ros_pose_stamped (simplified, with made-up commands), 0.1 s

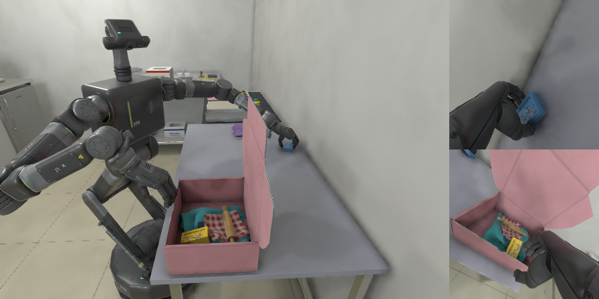R 419 -296 187, 0 1 -100, 87 49 1, 39, tips 15 20 124, 21 73 125, 4 74 125, -12 74 121, -27 76 109. L 593 564 21, 5 39 -92, -98 -17 -13, 49, tips 15 -13 125, 21 -77 126, 4 -77 125, -12 -72 122, -28 -91 109. Base. Camera 848 -692 635, -42 78 -46, 88 47 0
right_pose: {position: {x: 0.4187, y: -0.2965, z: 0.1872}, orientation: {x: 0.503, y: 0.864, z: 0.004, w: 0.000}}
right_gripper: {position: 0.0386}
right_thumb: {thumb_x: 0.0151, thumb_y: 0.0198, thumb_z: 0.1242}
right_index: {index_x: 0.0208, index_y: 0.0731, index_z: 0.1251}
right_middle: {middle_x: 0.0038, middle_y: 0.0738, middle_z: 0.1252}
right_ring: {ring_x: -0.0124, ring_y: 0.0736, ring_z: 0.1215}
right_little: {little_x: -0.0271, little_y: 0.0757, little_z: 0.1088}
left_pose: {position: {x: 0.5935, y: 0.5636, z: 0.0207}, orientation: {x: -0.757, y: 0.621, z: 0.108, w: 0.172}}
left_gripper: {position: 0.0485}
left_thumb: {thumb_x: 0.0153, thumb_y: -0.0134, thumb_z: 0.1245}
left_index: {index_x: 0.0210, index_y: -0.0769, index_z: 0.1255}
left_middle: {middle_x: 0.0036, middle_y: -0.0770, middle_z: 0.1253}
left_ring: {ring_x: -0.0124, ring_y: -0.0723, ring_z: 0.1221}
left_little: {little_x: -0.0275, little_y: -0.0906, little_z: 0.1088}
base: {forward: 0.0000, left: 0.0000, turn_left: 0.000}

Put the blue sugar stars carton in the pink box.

right_pose: {position: {x: 0.4187, y: -0.2964, z: 0.1872}, orientation: {x: 0.503, y: 0.864, z: 0.004, w: 0.000}}
right_gripper: {position: 0.0383}
right_thumb: {thumb_x: 0.0149, thumb_y: 0.0196, thumb_z: 0.1243}
right_middle: {middle_x: 0.0038, middle_y: 0.0742, middle_z: 0.1253}
right_ring: {ring_x: -0.0122, ring_y: 0.0744, ring_z: 0.1220}
left_pose: {position: {x: 0.5942, y: 0.5639, z: 0.0334}, orientation: {x: -0.757, y: 0.621, z: 0.107, w: 0.172}}
left_gripper: {position: 0.0341}
left_thumb: {thumb_x: 0.0160, thumb_y: -0.0245, thumb_z: 0.1235}
left_index: {index_x: 0.0210, index_y: -0.0705, index_z: 0.1250}
left_middle: {middle_x: 0.0037, middle_y: -0.0717, middle_z: 0.1243}
left_ring: {ring_x: -0.0123, ring_y: -0.0712, ring_z: 0.1220}
left_little: {little_x: -0.0274, little_y: -0.0907, little_z: 0.1089}
base: {forward: 0.0000, left: -0.0002, turn_left: 0.000}
